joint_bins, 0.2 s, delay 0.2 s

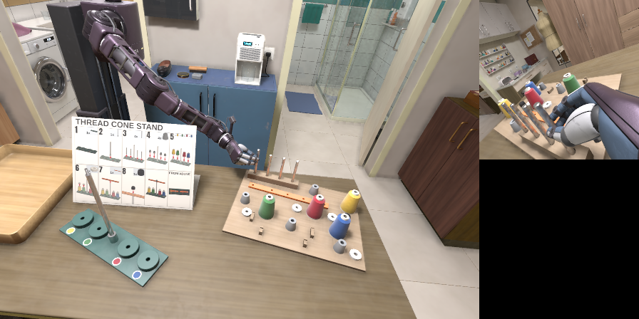R joints 59 32 -100 50 -10 -52 -160, 688 -311 951, 92 9 -37, 9 -100 0, 5, tips 13 31 105, 20 48 106, 5 48 106, -8 35 49, -18 34 45. Torso joints 789. Base. Camera 677 -1061 1516, -5 79 -61, 99 12 7

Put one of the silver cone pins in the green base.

130 131 129 135 130 125 124 0 128 128 128 128 128 128 128 128 128 128 128 128 128 128 128 128 128 128 128
